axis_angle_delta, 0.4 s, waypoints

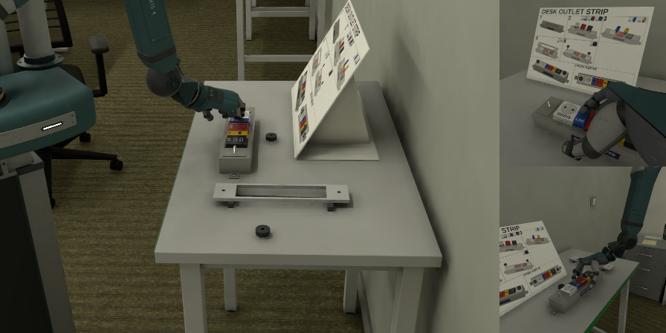R 10 563 914, -48 39 -78, 61 79 2, 36, tips 16 12 124, 18 81 126, 6 43 74. Base. Camera 1156 -210 1536, -71 52 -48, 60 80 -2

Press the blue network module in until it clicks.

position: -0.3 0.0 -0.9; rotation: -0.98 0.21 -0.05 1.2; gripper: 3.5; thumb: 0.0 0.0 0.0; index: -0.3 0.0 0.0; middle: 0.0 0.0 0.0
base: 0.0 0.0 0.0
